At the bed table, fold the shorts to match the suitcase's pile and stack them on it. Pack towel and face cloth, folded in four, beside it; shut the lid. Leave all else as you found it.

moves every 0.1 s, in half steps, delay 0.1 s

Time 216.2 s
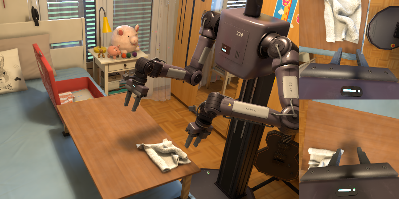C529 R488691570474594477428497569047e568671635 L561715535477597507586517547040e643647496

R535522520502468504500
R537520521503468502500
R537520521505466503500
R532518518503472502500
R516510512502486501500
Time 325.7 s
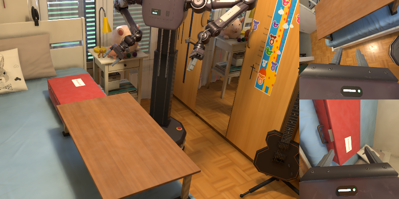C529 R435717774432563462445422470090e452634853 L570682677465576446483552584040e655588740

hold
hold
hold
hold
hold
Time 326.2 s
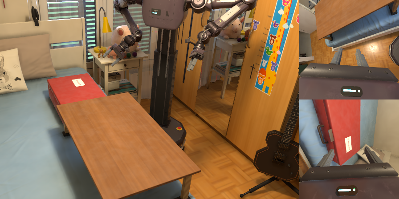C529 R435717774432563462445422470090e451634853 L570682677465576446483552584040e655588740

done
